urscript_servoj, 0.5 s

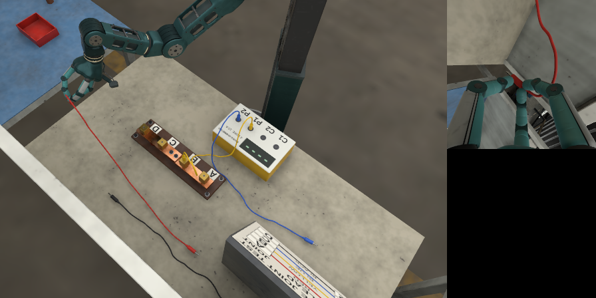R joints -35 50 77 1 -112 -21, 594 405 259, 49 64 -59, 28 53 80, 13, tips 0 -25 152, 10 6 151, -8 4 149. Torso joints 735. Base. Camera 15 1001 1228, 5 -46 -89, -98 -18 4
servoj([-0.6105, 0.8688, 1.3359, 0.0108, -1.9593, -0.3635])
rq_move(232)
set_thumb([0.000, -0.025, 0.152])
set_index([0.010, 0.006, 0.151])
set_middle([-0.008, 0.004, 0.149])
set_torso([0.735])
set_base([0.000, 0.000, 0.0000])

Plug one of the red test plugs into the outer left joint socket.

servoj([-0.6106, 0.8681, 1.3384, 0.0107, -1.9606, -0.3632])
rq_move(255)
set_thumb([0.000, -0.025, 0.153])
set_index([-0.002, -0.001, 0.144])
set_middle([0.002, -0.001, 0.143])
set_base([0.001, 0.000, 0.0008])
